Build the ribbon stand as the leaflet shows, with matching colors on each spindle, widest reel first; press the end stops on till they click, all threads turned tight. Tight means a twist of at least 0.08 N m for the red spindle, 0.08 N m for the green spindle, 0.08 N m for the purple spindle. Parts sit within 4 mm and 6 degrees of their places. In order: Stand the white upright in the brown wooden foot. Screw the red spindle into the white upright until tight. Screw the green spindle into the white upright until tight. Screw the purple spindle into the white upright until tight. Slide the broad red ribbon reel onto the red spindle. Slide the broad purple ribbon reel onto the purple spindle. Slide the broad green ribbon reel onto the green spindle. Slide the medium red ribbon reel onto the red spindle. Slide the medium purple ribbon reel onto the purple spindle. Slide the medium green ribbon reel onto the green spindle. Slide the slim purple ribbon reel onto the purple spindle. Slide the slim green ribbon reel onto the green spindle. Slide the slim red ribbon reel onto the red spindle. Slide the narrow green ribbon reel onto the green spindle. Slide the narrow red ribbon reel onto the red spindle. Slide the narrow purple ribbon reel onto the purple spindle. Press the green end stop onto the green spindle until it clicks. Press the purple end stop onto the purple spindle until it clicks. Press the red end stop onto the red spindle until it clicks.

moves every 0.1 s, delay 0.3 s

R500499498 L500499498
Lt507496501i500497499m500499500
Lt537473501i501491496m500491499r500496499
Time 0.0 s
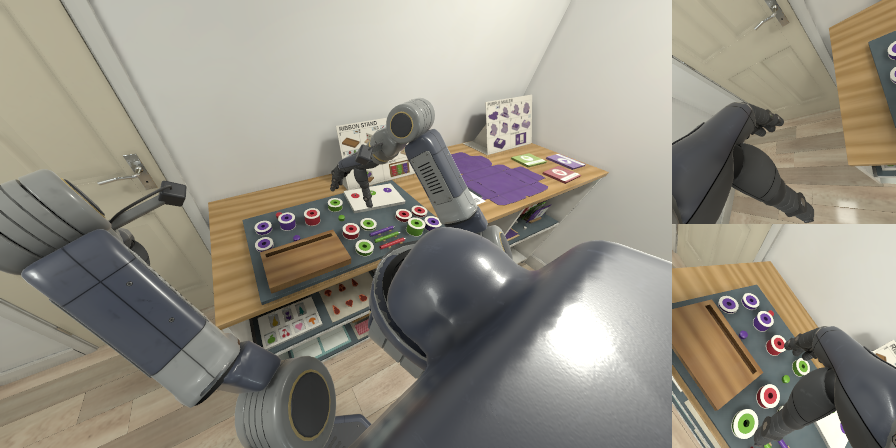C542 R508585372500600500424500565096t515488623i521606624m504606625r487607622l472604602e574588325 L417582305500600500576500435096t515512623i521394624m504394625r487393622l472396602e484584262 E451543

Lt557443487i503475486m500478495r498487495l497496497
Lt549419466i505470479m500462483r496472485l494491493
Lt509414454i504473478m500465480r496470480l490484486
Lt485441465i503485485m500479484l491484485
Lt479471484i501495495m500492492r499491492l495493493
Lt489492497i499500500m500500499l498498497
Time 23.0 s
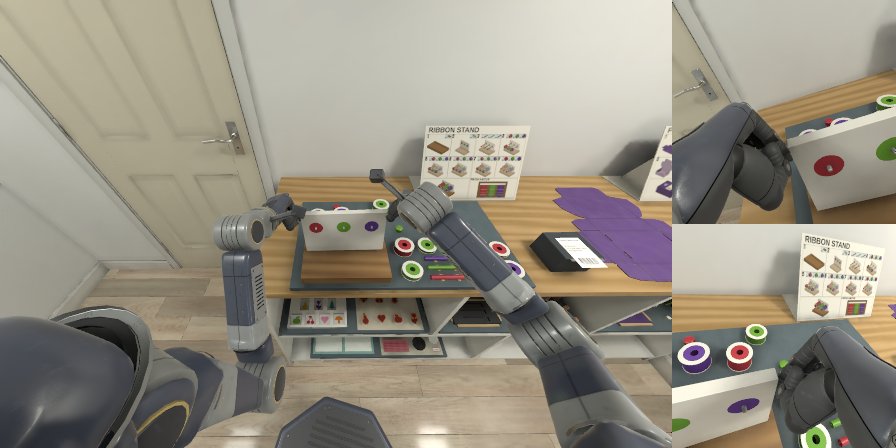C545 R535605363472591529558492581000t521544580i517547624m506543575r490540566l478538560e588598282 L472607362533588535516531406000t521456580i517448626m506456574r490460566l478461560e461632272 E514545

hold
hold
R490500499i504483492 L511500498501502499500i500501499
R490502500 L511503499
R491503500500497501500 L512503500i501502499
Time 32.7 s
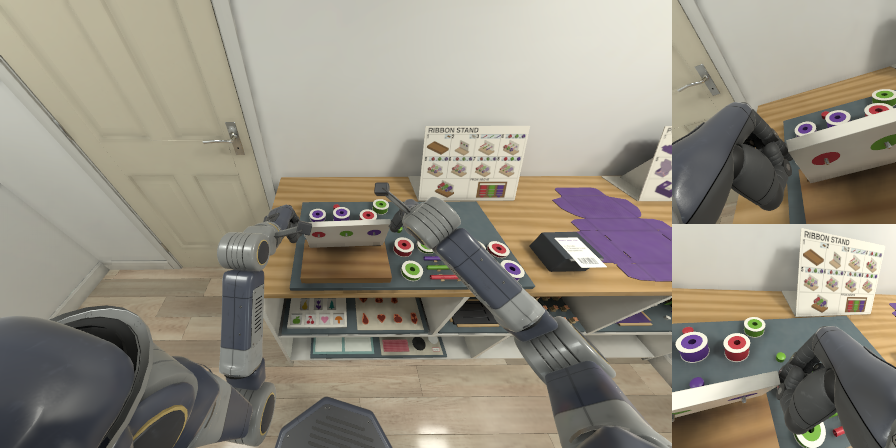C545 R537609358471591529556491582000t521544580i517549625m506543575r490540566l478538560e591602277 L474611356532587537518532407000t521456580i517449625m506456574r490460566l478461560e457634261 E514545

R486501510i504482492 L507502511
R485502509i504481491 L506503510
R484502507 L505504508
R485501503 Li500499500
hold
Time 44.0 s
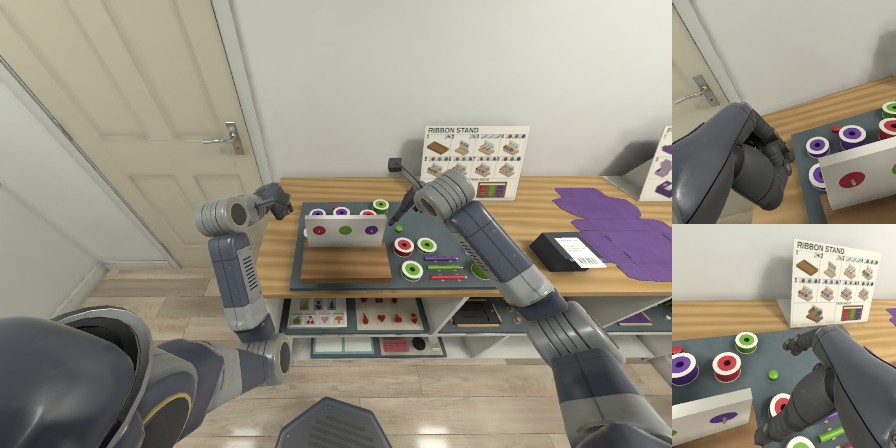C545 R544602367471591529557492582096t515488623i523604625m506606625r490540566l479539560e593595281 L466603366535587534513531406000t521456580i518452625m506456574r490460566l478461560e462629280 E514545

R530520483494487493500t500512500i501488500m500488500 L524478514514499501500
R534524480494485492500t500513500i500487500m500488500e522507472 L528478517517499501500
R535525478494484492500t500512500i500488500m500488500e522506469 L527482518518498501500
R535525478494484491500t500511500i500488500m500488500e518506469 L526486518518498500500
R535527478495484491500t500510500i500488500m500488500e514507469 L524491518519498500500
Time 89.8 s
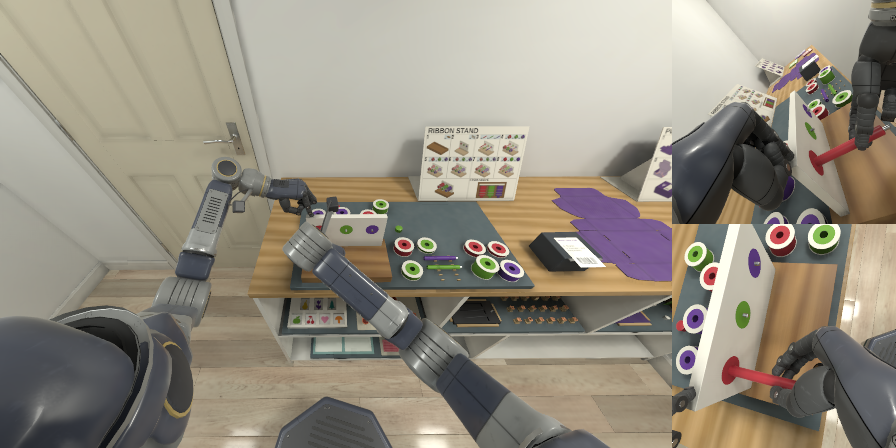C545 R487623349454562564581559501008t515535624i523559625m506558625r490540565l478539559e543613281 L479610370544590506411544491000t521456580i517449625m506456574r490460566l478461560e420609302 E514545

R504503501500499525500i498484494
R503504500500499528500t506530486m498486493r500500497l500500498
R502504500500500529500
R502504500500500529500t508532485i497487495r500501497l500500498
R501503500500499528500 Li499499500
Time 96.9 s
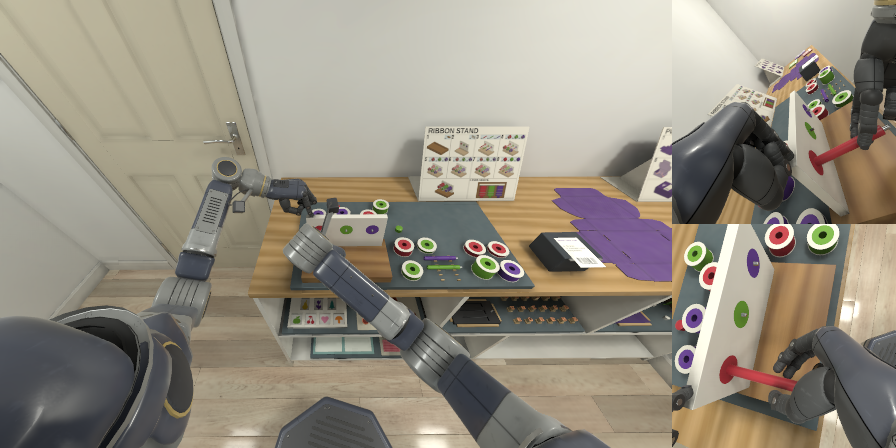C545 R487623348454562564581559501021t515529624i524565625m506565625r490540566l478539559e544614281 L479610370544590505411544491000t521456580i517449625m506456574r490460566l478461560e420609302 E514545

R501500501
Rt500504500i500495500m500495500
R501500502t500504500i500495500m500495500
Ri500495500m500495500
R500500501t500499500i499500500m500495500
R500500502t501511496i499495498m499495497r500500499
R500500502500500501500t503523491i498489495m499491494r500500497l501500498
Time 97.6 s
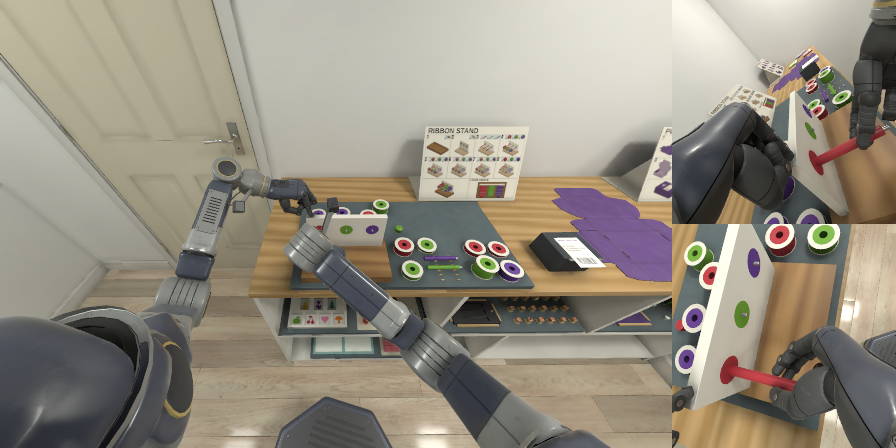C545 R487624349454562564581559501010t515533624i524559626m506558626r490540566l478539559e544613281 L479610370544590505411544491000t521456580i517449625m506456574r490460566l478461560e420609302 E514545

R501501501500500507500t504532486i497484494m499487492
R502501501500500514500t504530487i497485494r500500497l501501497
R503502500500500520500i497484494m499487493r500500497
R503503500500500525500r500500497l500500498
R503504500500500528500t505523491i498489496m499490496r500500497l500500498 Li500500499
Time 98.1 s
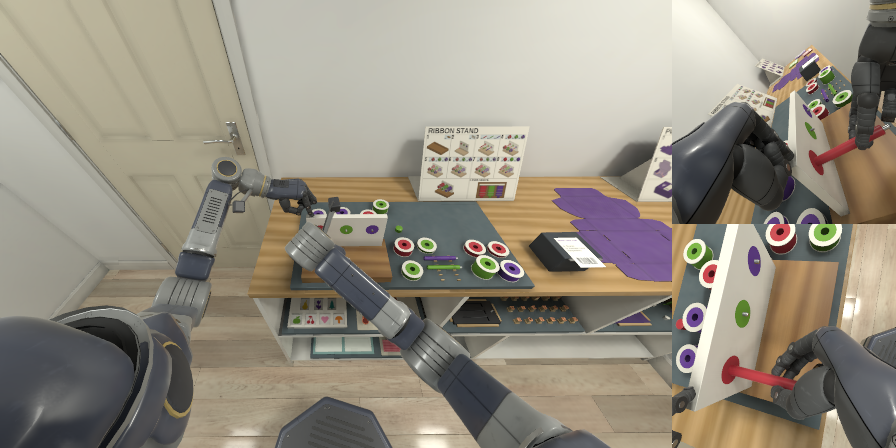C545 R487624349452560564578562501007t514536624i524558625m506556625r490540564l479539558e545614280 L479610370544590506411544491000t521456580i517449625m506456574r490460566l478461560e421609302 E514545

R502504500500499529500t506522491i498491496m500491496r500500497l500500498
R502504500500499529500t507523491l500501498
R502503500500500528500t507525489i498490496r500501498l500501498e512515471
R503503500500500526500t507528487i497487495m499491495l500501498
R504503500500500522500t508530486i497485495m499490495
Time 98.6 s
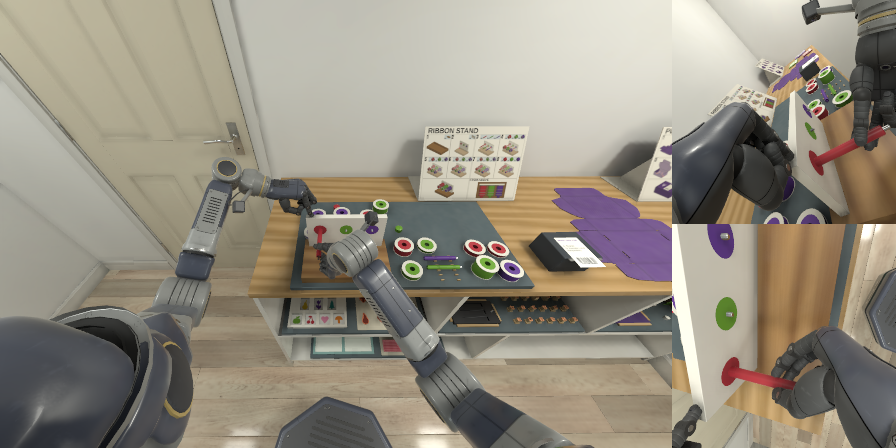C545 R487624349428528563537593500006t512535624i524557625m506555624r490540559l479540554e552626264 L479610370544590505411544491000t521456580i517449625m506456574r490460566l478461560e420609302 E514545

R505502500501500513500i496484493m499492495r499501499l500501499
Ri496483493m499493496 Li500501499
Ri497482492r500501499
hold
Rt506520491i498486494m500495497
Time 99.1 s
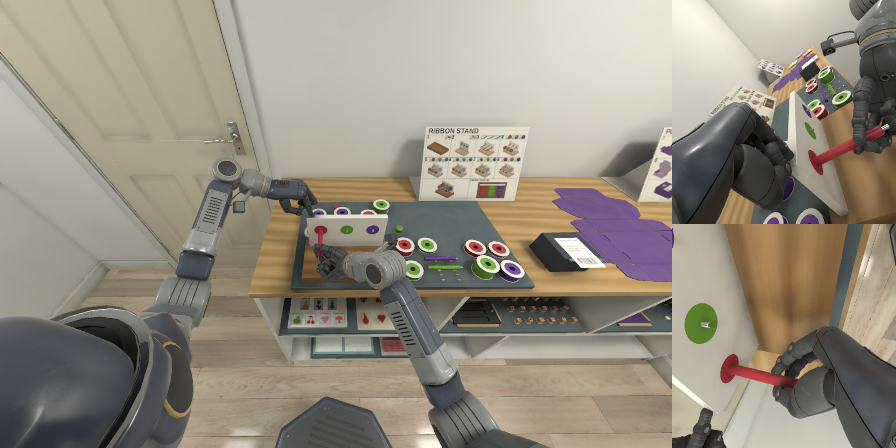C545 R487624349423501563501600500002t513538623i524558625m506552623r490541557l478541551e555630255 L479610370544590505411544491000t521456580i517448626m506456574r490460566l478461560e421609302 E514545

R506501501500500497500t501507498i498495499m500499500 Li500502499
R507500500500500494500t499499500i498501500m500502501
R506500500500501492500t499498500i499502500m500503500
R505500501500501490500t500497499i499502499m500504499 Li500502499
R504500501500500490500t500497500i499503500m500503499
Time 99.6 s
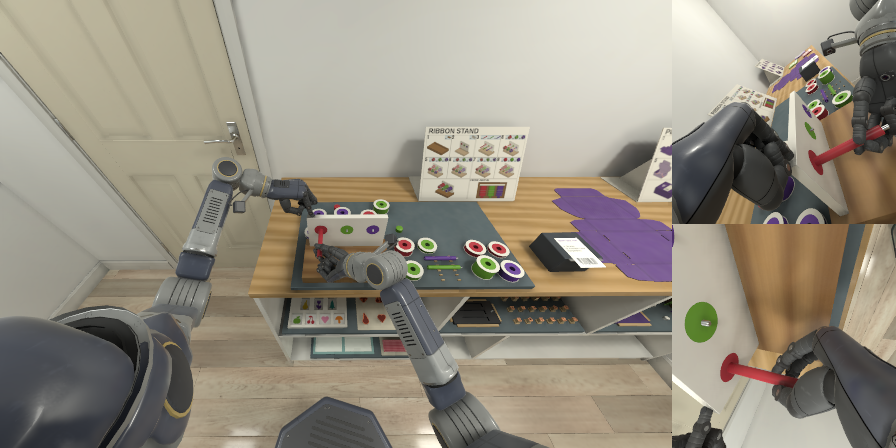C545 R487624349422502563503600500005t513537623i524560626m506552624r490542556l478542551e556630255 L479610370544590505411544491000t521456580i517449625m506456574r490460566l478461560e421609302 E514545

R505499500500500492500t501490500i500509500m500512500r499500503l501498503
R512497498499500492500t502489501i500507500m500514500r500499503l500499503
R520494496500499492500t502496501i501500500m501508501r500499507l500498505
R519495497501496491500t501502501m500500501l500499503 Li500500499
R514499500501493490500m500496501r500500504
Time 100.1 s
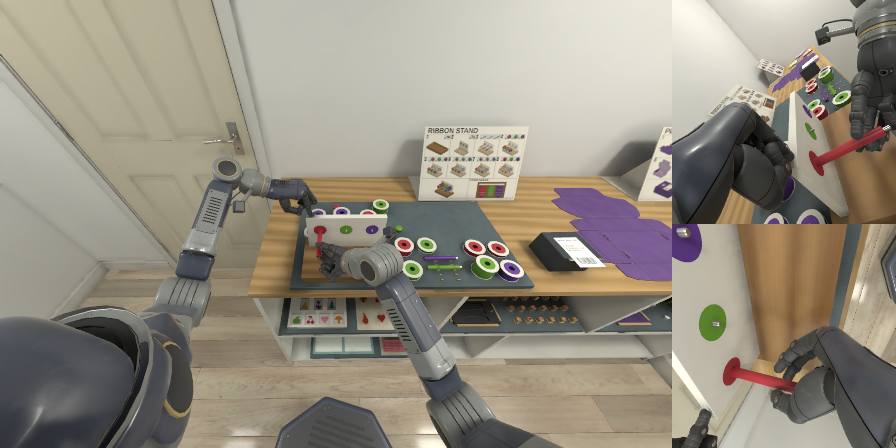C545 R488624349424513564517598500022t513528623i523567626m506563624r490541558l479541553e555629258 L479610370544590505411544491000t521456580i517450625m506456574r490460566l478461560e420609302 E514545

R510500502502490489500r500500502l500500502
R510500502502488487500r500500502 Li500499500
R511500502503487486500
R511500503503487486500l501500501
R511501502502487487500l501500501
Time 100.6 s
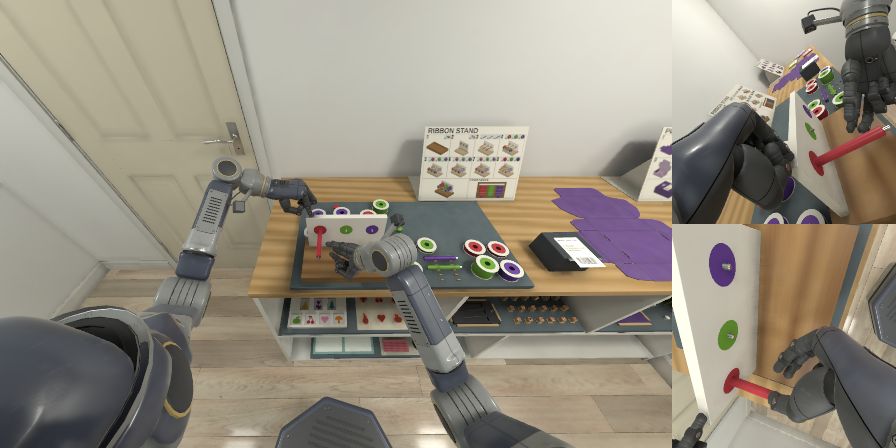C545 R497623348420529553538592508023t515528625i523565626m506566625r490540565l478540558e557627263 L479610370544590505411544491000t521456580i517450625m506456574r490460566l478461560e420609302 E514545

R512500502503487487500
R512500503503487487500l500500501
R512501503503487486500e511491512
R512500502503486487500
R513500502503486487500
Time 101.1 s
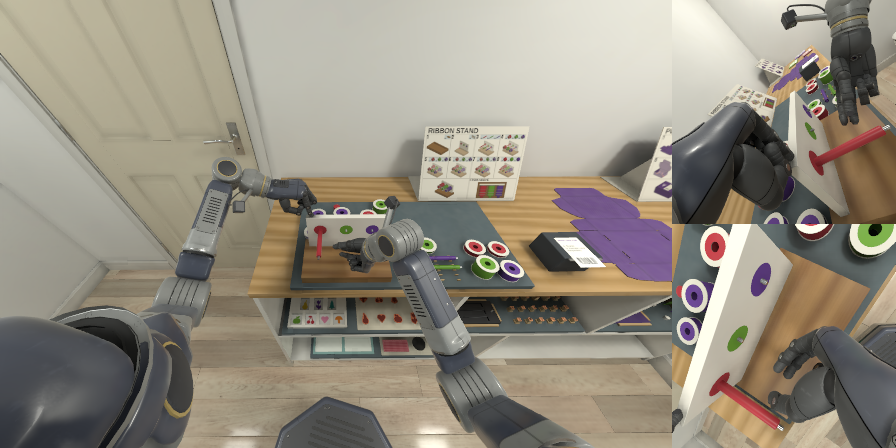C545 R503624349418545536555580523022t515528625i523565626m506566625r490541566l479540559e560624268 L479610370544590505411544491000t521456580i517450625m506456574r490460566l478461560e420609302 E514545

R514501502503487487500
R514501502503487487500
R515501502502486487500
R516501502503486487500
R517501502503487487500
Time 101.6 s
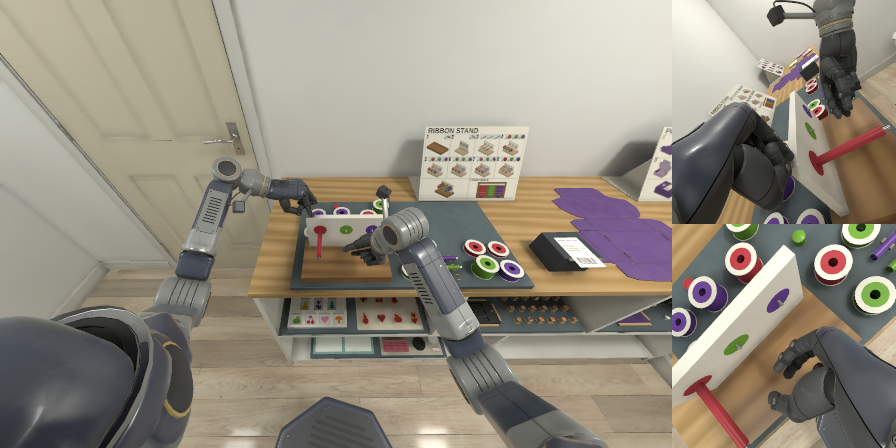C545 R511625349426565517565561546022t515528625i523565626m506566625r490541566l479540559e566619274 L479610370544590505411544491000t521456580i517450625m506456574r490460566l478461560e420609302 E514545

R517501502503487487500
R519502502503486488500 Li499499500
R520502502503486488500
R523502502503486488500
R525503501504486488500
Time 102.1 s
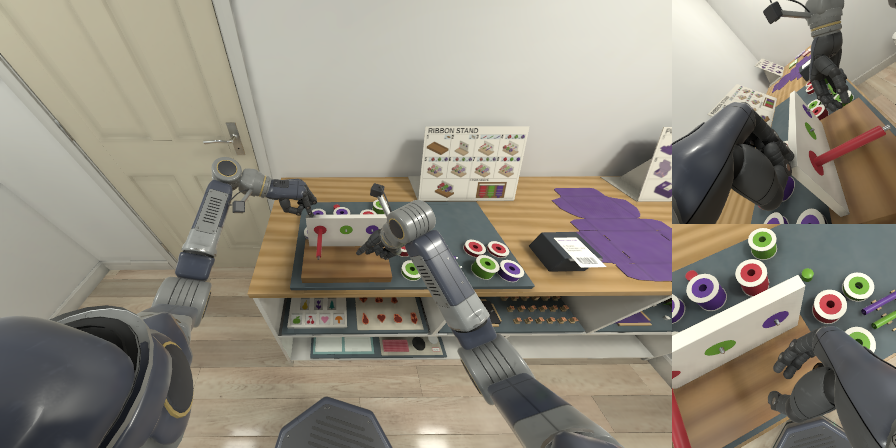C545 R520626350440580505563544564022t515528625i523565626m506566625r490541566l479540559e570616276 L479610370544590505411544491000t521456580i517450625m506456574r490460566l478461560e420609302 E514545

R527503501504485488500e518497494
R530503501504485488500e519497492
R535504501504486489500e519500488
R539505501504486489500
R545505501505485490500
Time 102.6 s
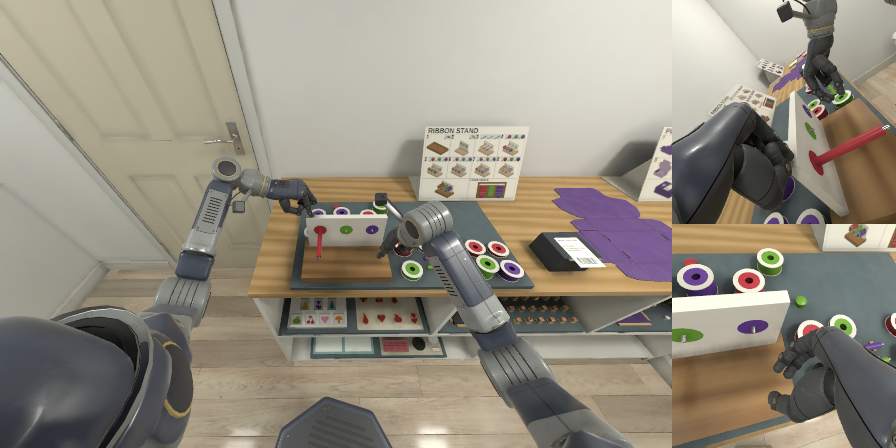C545 R534628350460592497551525583022t515528625i523565626m506566625r490541566l479540559e578614274 L479610370544590505411544491000t521456580i517449625m506456574r490460566l478461560e420609302 E514545

R549505500505484490500
R552506500504484490500
R552506500504484490500e520499479
R549506500504484490500e519497481
R544505500503485490500
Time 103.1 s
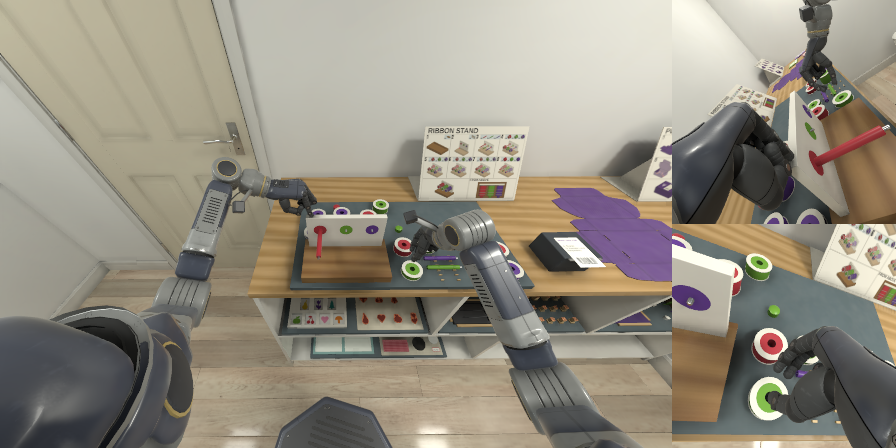C545 R559630351481598497528509596022t515528625i523565626m506566625r490541566l479540559e589615265 L479610370544590505411544491000t521456580i517450625m506456574r490460566l478461560e420609302 E514545

R534504500502487492500
R523502500502490494500 Li499498500
R511501501501495496500
R503501501
hold
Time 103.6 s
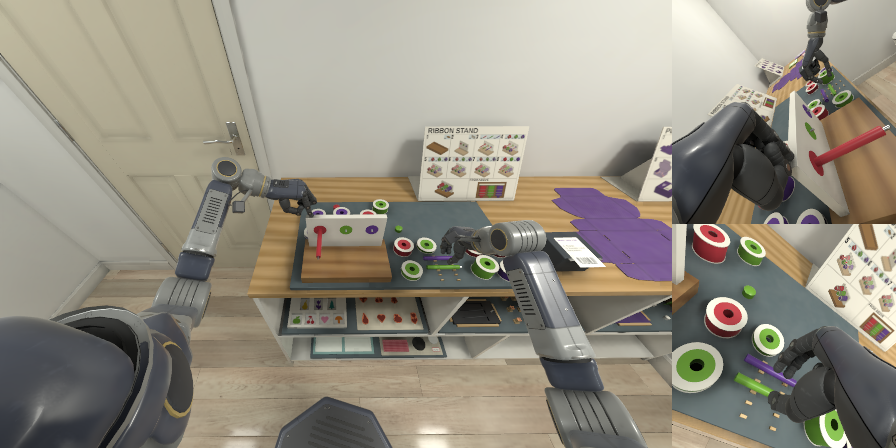C545 R583633351498600499501501600022t515528625i523565626m506566625r490541566l479540559e597614256 L479610370544590505411544491000t521456580i517450625m506456574r490460566l478461560e420609302 E514545

hold
R500510500
R500520501500499501500
R500524501
R500523501
R500518500
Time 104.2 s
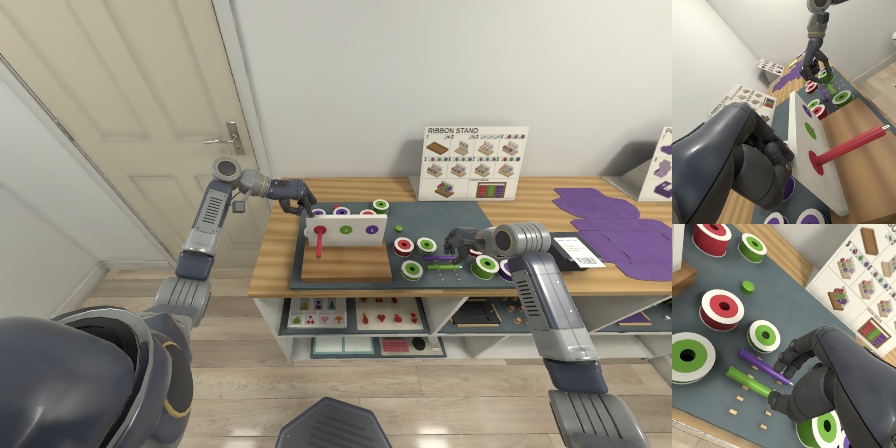C545 R585636351500600500499500600022t515528625i523565626m506566625r490541566l479540559e597615254 L479610370544590505411544491000t521456580i517449625m506456574r490460566l478461560e420609302 E514545

R500512500
R500509500
R500509500t500505500i500495500m500496500 Li499498500
R500506500t500506500i500494500m500495500
R500504500t500506500i500494500m500495500
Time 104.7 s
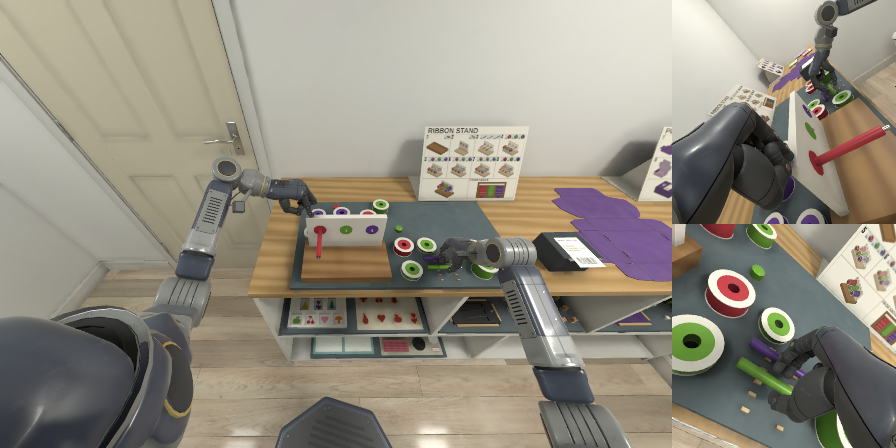C545 R585645351499600500498500600022t515528625i523565626m506566625r490541566l479540559e594618252 L479610370544590505411544491000t521456580i517449625m506456574r490460566l478461560e420609302 E514545

Rt500505500i500499500m500495500
Rt500505500i500499499m500501500
Rt500504499i500495499m500498499
Rt501512496i499491498m500494498r500500498l500500498
Rt502519492i498487496m500490496r500500497
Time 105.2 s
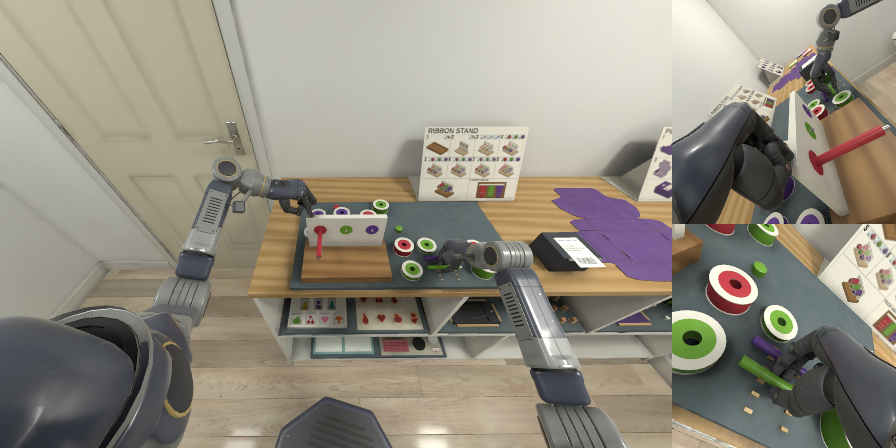C545 R585647352500600501498499600011t515534625i524561626m506560626r490541566l479540559e594619252 L479610370544590505411544491000t521456580i517449625m506456574r490460566l478461560e420609302 E514545

Rt502521491i497487495m499490495l501500497
Rr500500497
Rt502520492r500500497l501501498
R500501499m500491496r500500497l500500498
R501496499r500500497l500500498e505496501
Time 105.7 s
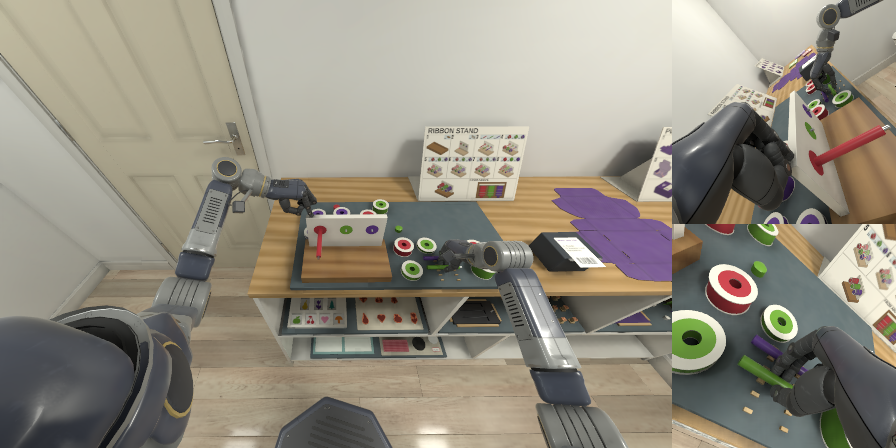C545 R585648352499600501498499600008t515536624i524559626m506559625r490540563l479540557e594619252 L479610370544590505411544491000t521456580i517449625m506456574r490460566l478461560e420609302 E514545

R500491499500500501500
R500491497504499505500r500501497l500501498
R500494495507499509500
R500493494509498513500
R498492495508497516500t503520492r499501499l500501498
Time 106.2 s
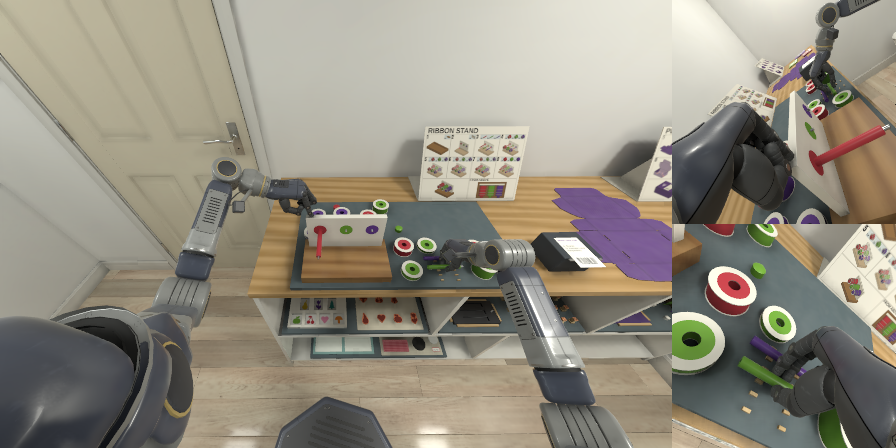C545 R585646351499600501498499600008t514536624i523559626m506559625r490540559l479540554e595618252 L479610370544590505411544491000t521456580i517449625m506456574r490460566l478461560e420609302 E514545

R496492496506497518500
R494492497503497519500
R492491499499497519500r500501499
R490489501497497518500
R487488502494497517500
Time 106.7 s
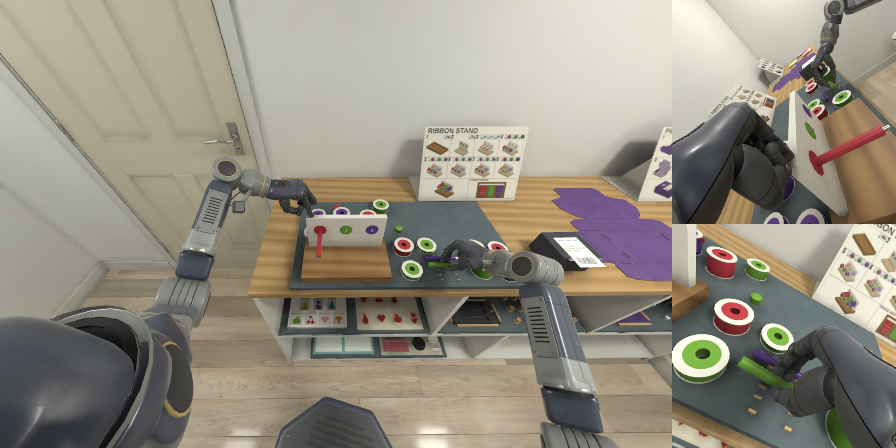C545 R583641349470594514496484599008t515536624i523559626m506559625r490542556l478542551e592622244 L479610370544590505411544491000t521456580i517449625m506456574r490460566l478461560e420609302 E514545

R485488503491497516500
R483488505488497514500
R481489505486498512500
R480489505484499511500e509485521
R479489505483500509500e508484521
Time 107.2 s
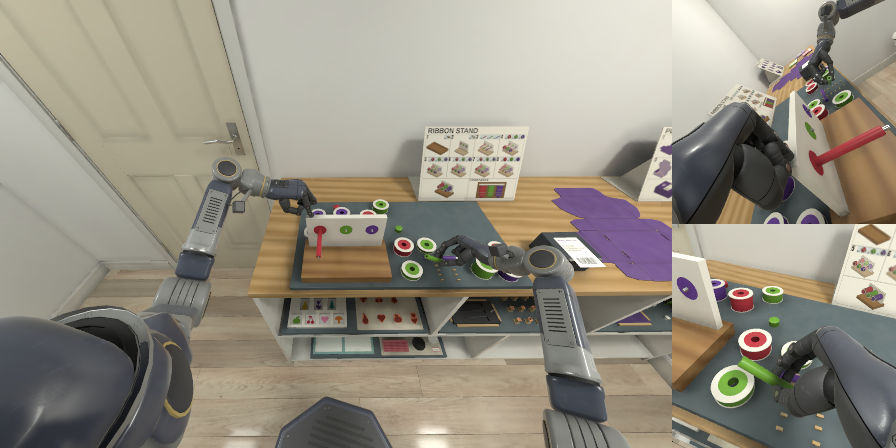C545 R575634349440580502494494600008t515536624i523559626m506559625r490543556l478542551e595618252 L479610370544590505411544491000t521456580i517449625m506456574r490460566l478461560e420609302 E514545

R478490506483501507500
R476491505482501505500 Li499497500
R475492504482503504500
R475492504482504502500
R475493504482505501500
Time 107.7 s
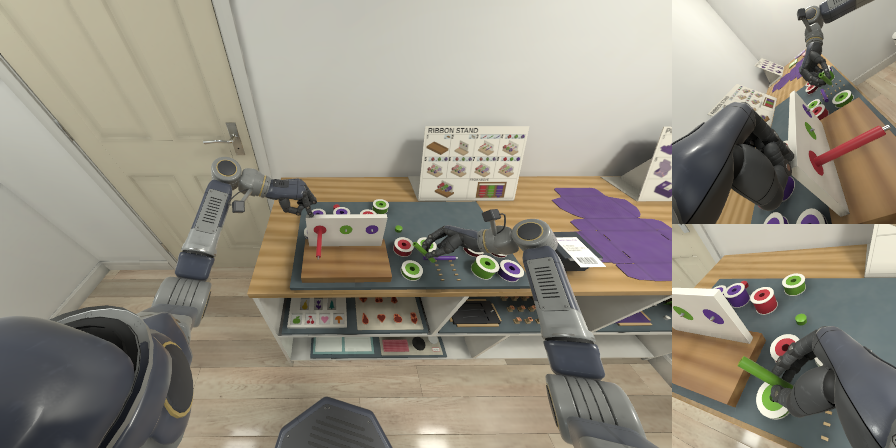C545 R562627351427565478493524597008t515536624i523559626m506559625r490543556l478542551e598609264 L479610370544590505411544491000t521456580i517449625m506456574r490460566l478461560e420609302 E514545

R475493504482506500500
R475495502483507498500
R475495501484509497500
R476496501484510496500e495489514
R476497500485510495500e494488515
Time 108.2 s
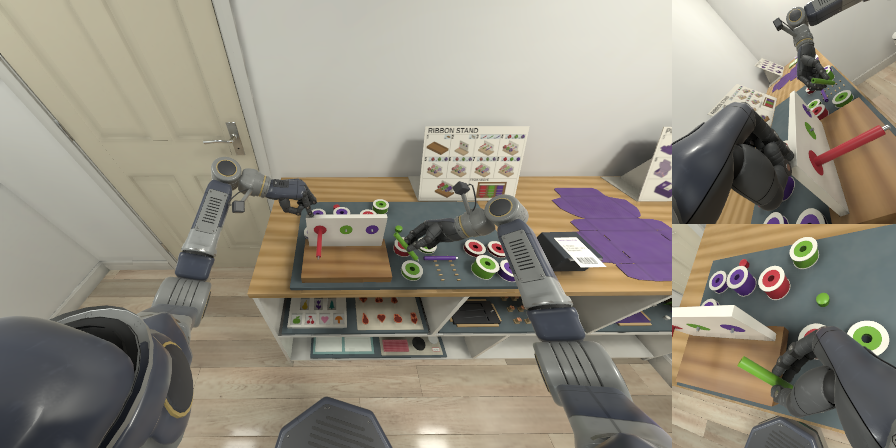C545 R550623352423554465499553585008t515536624i523559626m506559625r490543556l478542551e596604272 L479610370544590505411544491000t521456580i517449625m506456574r490460566l478461560e420609302 E514545

R477497500486511495500e492491513 Li500498500
R477498499487512494500e491493513
R477499498488513494500e491494512
R477499497488513493500
R478499497489514493500
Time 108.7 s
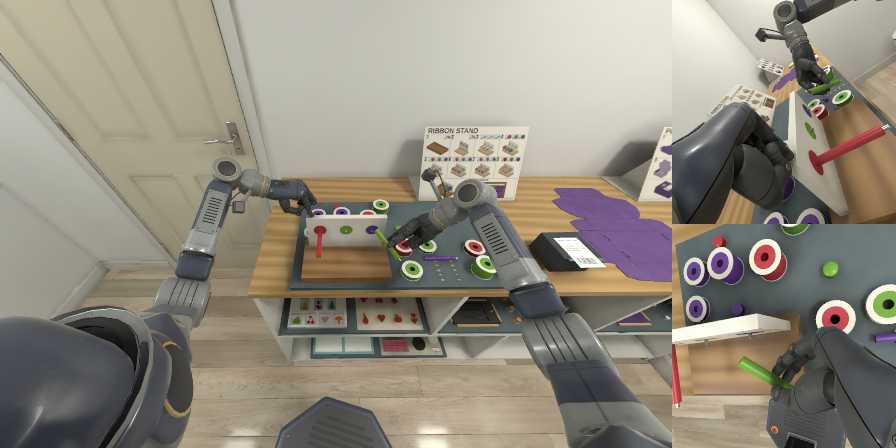C545 R536621352421550465518575564008t515536624i523559626m506559625r490543556l478542551e592599280 L479610370544590505411544491000t521456580i517449625m506456574r490460566l478461560e420609302 E514545

R479500497491514492500
R479501496491514492500
R479501496492515492500
R480502495493516491500
R481502495494516491500
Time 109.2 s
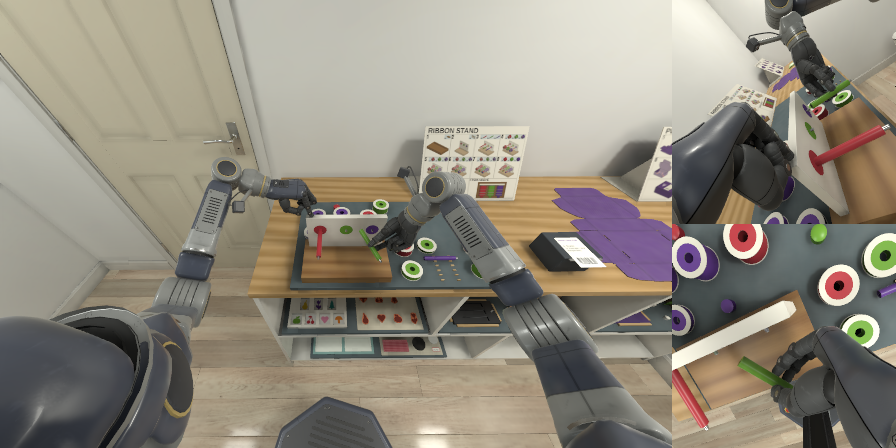C545 R524620350420555475543581539008t515536624i523559626m506559625r490543556l478542551e586596286 L479610370544590505411544491000t521456580i517449625m506456574r490460566l478461560e420609302 E514545

R481502495495515491500
R482502494496515491500
R485502495497513492500e488494508
R490502498498509494500 Li499499500
R495501506499505498500
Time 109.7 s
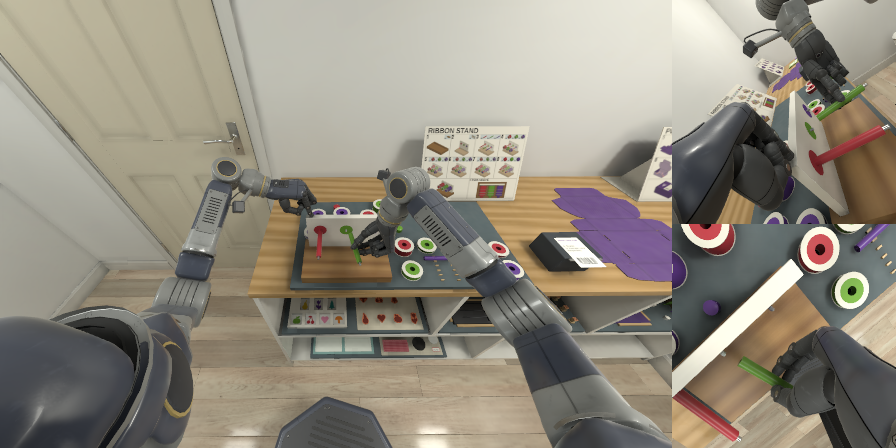C545 R511622348426567492566574511008t515536624i523559626m506559625r490543556l478542551e576593292 L479610370544590505411544491000t521456580i517449625m506456574r490460566l478461560e420609302 E514545

R499501511
R501500508
hold
hold
hold
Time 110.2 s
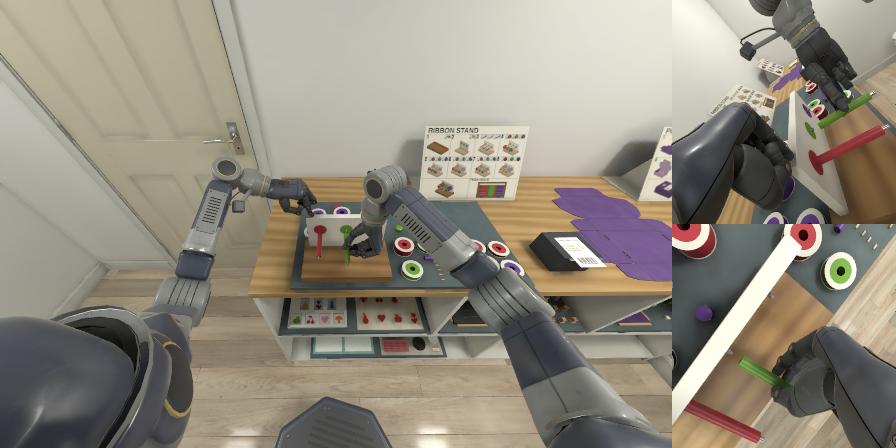C545 R508622350430572499572570501008t515536624i523559626m506559625r490543556l478542551e572590295 L479609370544590505411544491000t521456580i517449625m506456574r490460566l478461560e420609302 E514545

hold
hold
Li500500499
R501500500
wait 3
R501501502500501499500
R501501503
R500501503
R500500503500501500500
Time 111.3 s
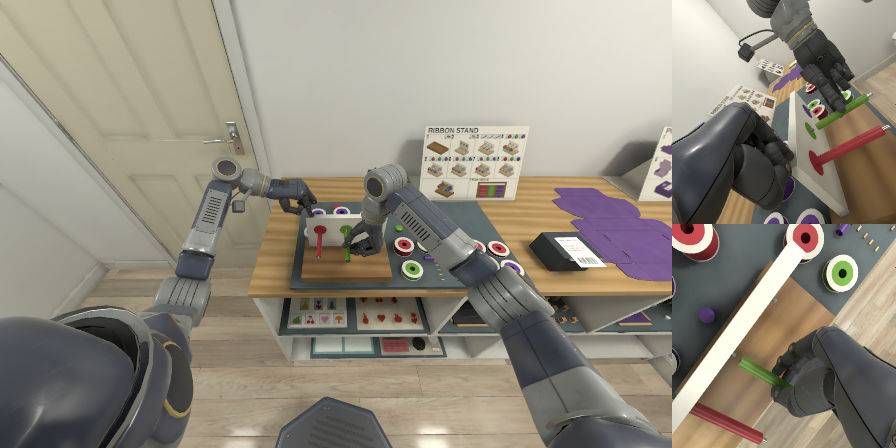C545 R508622350430571499571570501008t515536624i523559626m506559625r490543556l478542551e573590295 L479609370544590505411544491000t521456580i517449625m506456574r490460566l478461560e420609302 E514545

hold
R501500500
hold
hold
R500501501
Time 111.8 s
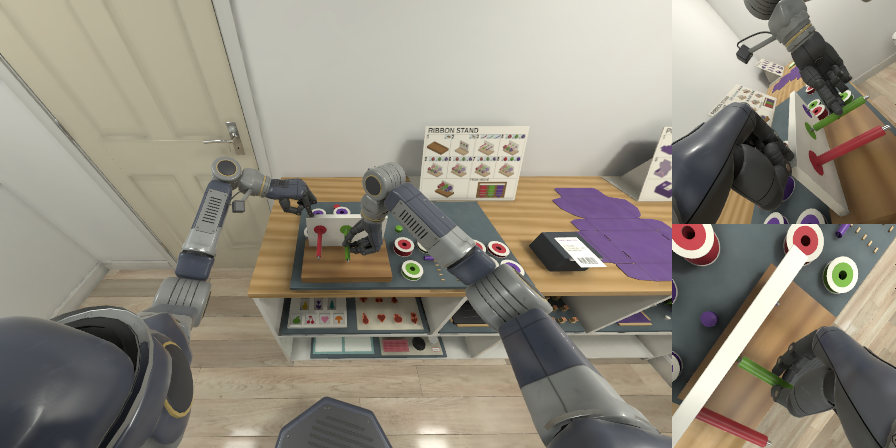C545 R508622352431572500572569500008t515536624i523559626m506559625r490543556l478542551e572590295 L479609370544590505411544491000t521456580i517449625m506456574r490460566l478461560e420609302 E514545

hold
R500500502
R500500503
R500500504
R501500504501500501500
R502501503501500507500
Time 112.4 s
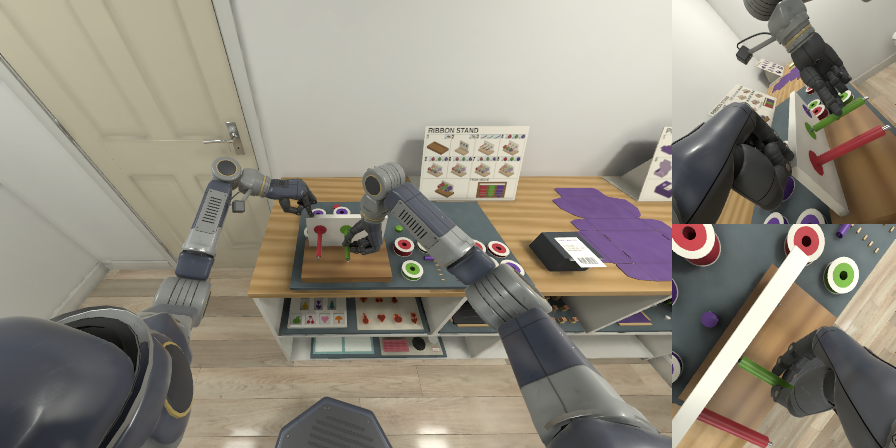C545 R508622352431572500572569500008t515536624i523559626m506559625r490543556l478542551e571590296 L479609370544590505411544491000t521456580i517449625m506456574r490460566l478461560e420609302 E514545

R502503503500500514500t504520493
R503504502500500516500
R503504502500500517500
R502504502500500517500
R502504502500500517500
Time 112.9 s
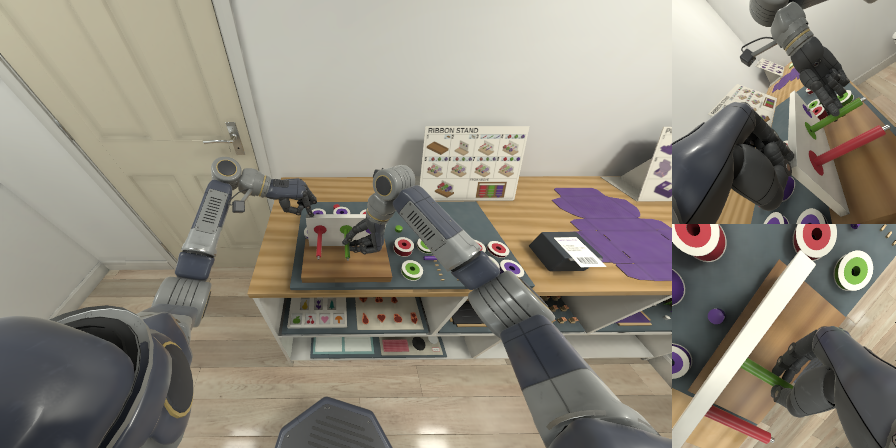C545 R508623354420560500560580500008t514536624i523558625m506559625r490543556l478542551e574594293 L479609370544590506411544491000t521456580i517449625m506456574r490460566l478461560e420609302 E514545

R503503502500500517500t505521491i499490496e507514486
R502503502501501516500
R502504502501501516500
R502504501500500516500
R502503499500500510500
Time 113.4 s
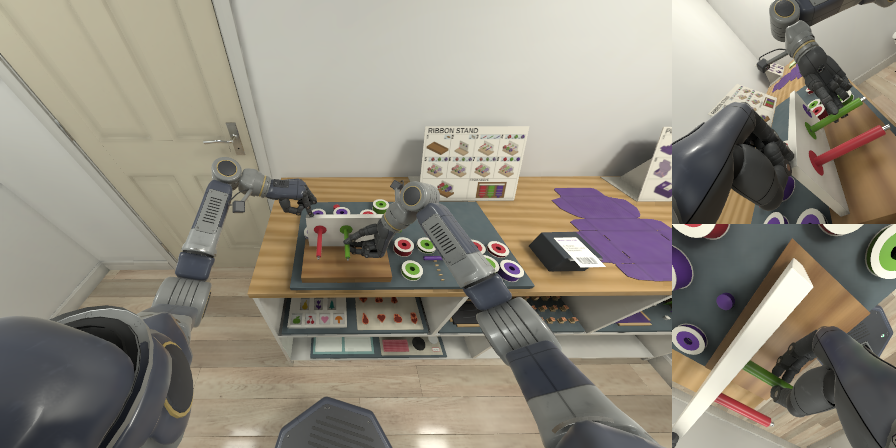C545 R508624354405532500532595500008t514535624i524558625m506558624r490543556l478542551e578604285 L479610370544590506411544491000t521456580i517449625m506456574r490460566l478461560e420609302 E514545

R501501497
R501500497
hold
hold
R500501500499499498500t501510497i499495498m499496498
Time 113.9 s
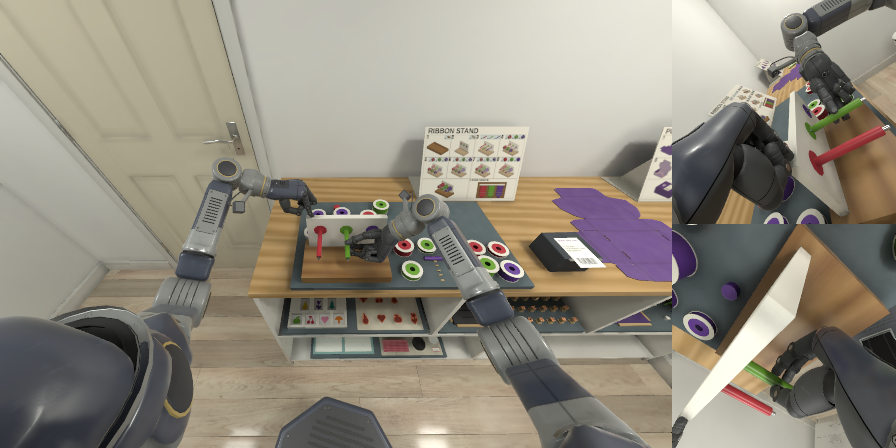C545 R509624353402518500518598500008t516536624i524559625m507559624r490543556l478542551e578608280 L479610370544590505411544491000t521456580i517449625m506456574r490460566l478461560e420609301 E514545

R499500502499498496500t499500500i500500501m500499500
R499500500t500499500i500502500m500501500
R498500498t501498500i500503500m500503500
R496501497t501497500i500504500m500504500
R492502496t500492500i500508500m500508500r500499502l500499501 Li500499500
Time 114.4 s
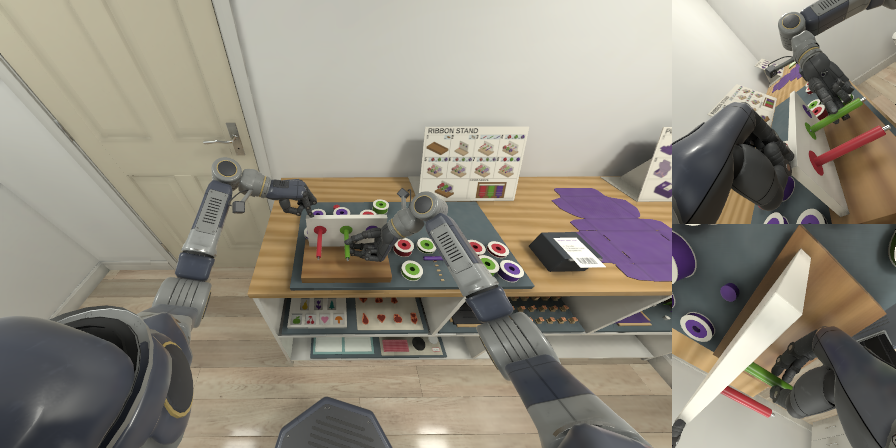C545 R509624353402521498521598500010t515534624i524559626m506559625r490543556l478542551e578607282 L479610370544590506411544491000t521456580i517450625m506456574r490460566l478461560e420609302 E514545

R486509497t499489500i500509500m500509500r500497503l501498505
R484517498t499492500r500498506l500499504
R493527499r500499504l501498504
R505531500i499501500l501499504
R511520500r500500502l501499504e505504495
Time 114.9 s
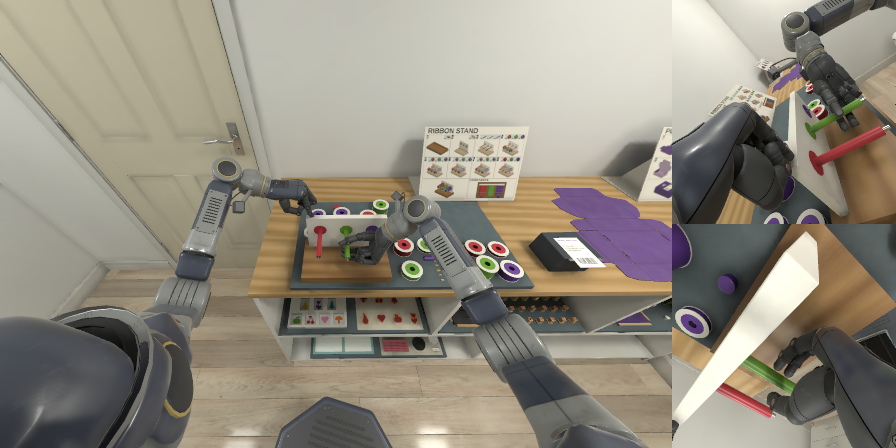C545 R504627351402521498521598500030t515525624i524569626m506569625r490540558l478540554e577608282 L479610370544590505411544491000t521456580i517450625m506456574r490460566l478461560e420609302 E514545

R514514500t501509500m500507502r500500502
R518509501t501513500m500512503r500500502
R521505501t501516499m500514502r500500502
R521502501t501519499m500514502r500500502
R521500502t501523498m500512501 Li500501499
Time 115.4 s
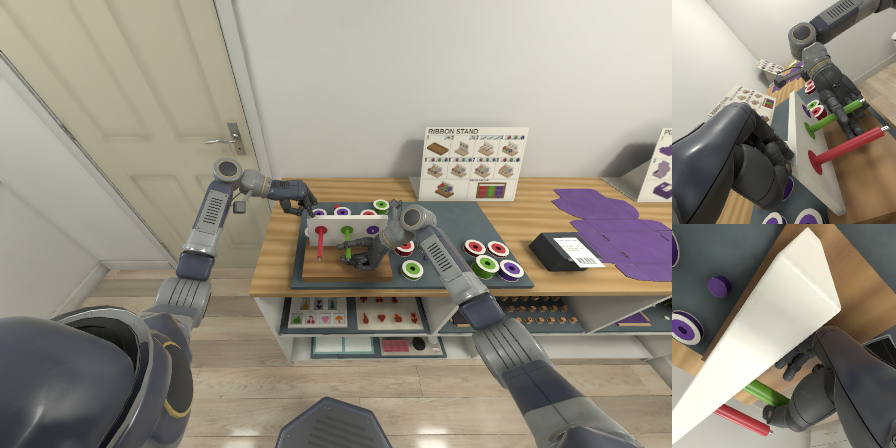C545 R505633352402522498522598501041t515511625i523571626m506562624r490540563l479539559e577610281 L479610370544590505411544491000t521456580i517448626m506456574r490460566l478461560e421609303 E514545

R522498502t501525497m500509500
R520494502t501528496m500503500 Li500501499
R506486501t502527495m500495499
R488478500t500504499m500493500
R472493499t499490502
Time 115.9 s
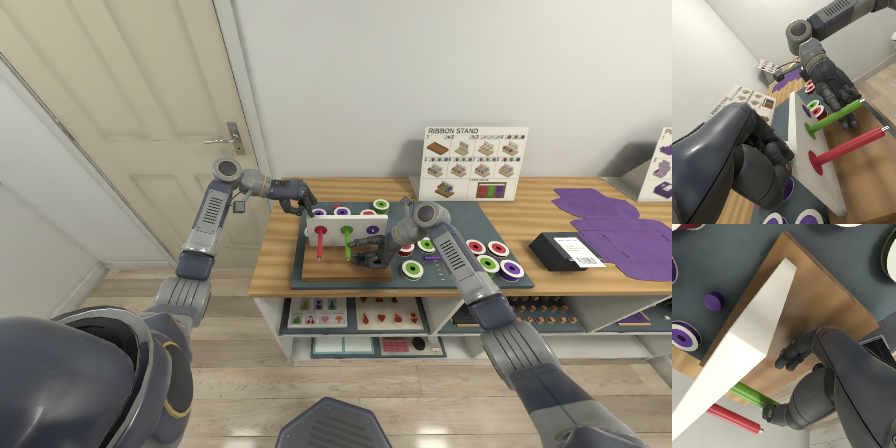C545 R514630351402522499522598500033t515527624i523571626m506579626r490540566l479539559e580609279 L479609370544590506411544491000t521456580i517450625m506456574r490460566l478461560e420609302 E514545

R466513500t499487503
R480529500t500491502
R501532500
R512521500t500501500e504504494
R514514500t501509499m500505500e507501496
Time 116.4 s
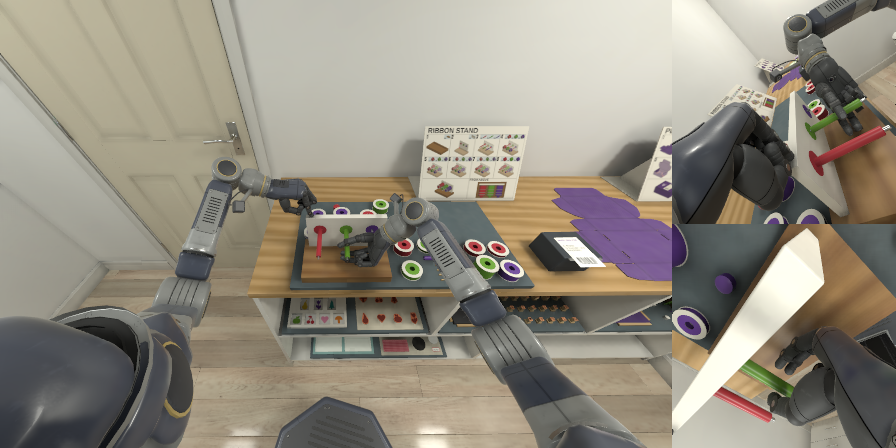C545 R503629351402521498521598500032t515525624i523571626m506572626r490540566l479539559e576609281 L479610370544590505411544491000t521456580i517450625m506456574r490460566l478461560e420609302 E514545

R518509501t501514499m500511501
R521505501t501516499m500513501
R521502501t501519498m500514501
R522500501t501522498m500512501
R523498502t501524497m500509501
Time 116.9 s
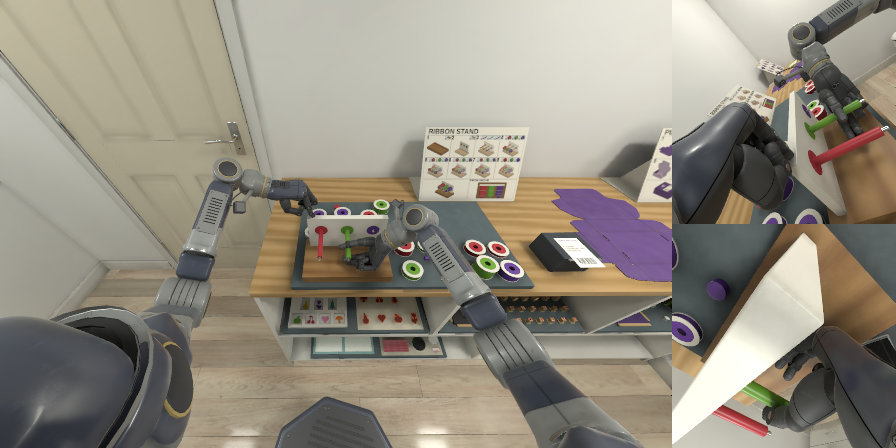C545 R507632352402522498522598501042t515511625i523571626m506564624r490540566l479539559e578610281 L479610370544590505411544491000t521456580i517448626m506456574r490460566l478461560e421609302 E514545

R521495502t501527496
R507486501t501526496m500496500
R488478500t500504500m500493500
R472493499t499491502 Li499499500
R466514500t499488503
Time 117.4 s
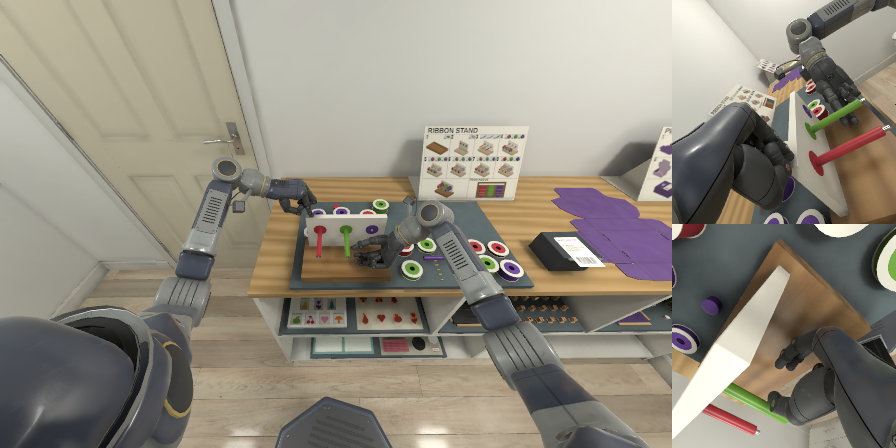C545 R514629351402521499521598499028t516532623i523571626m506579626r490540566l479539559e580609279 L479609370544590505411544491000t521456580i517450625m506456574r490460566l478461560e420609302 E514545

R481529500t500491501 Li499499500
R501532500
R511521500
R514514500t501509499
R517509501t502513499m500511501e509501496
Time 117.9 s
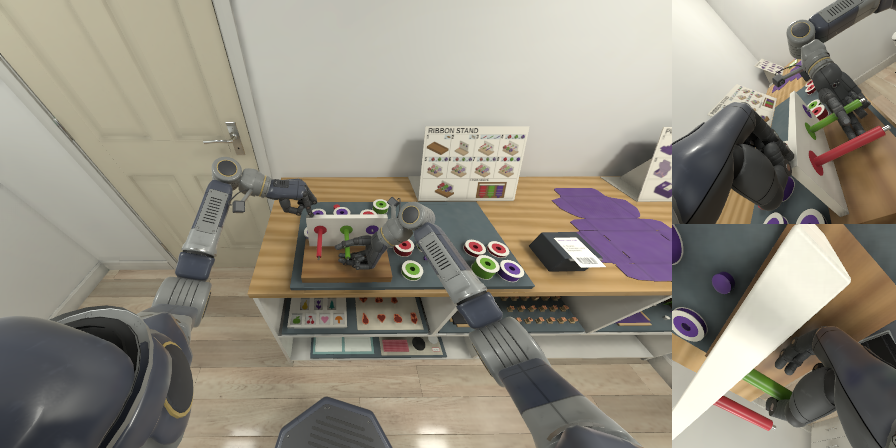C545 R503631351402521498521598500039t514517625i523571626m506570626r490540566l479539559e575610281 L479610370544590505411544491000t521456580i517449625m506456574r490460566l478461560e421609302 E514545

R521505501t501515499m500513501
R522502501t501518499m500514501
R522500502t501521499m500512501
R523498502t501524498 Li500502499
R521495502t501527497
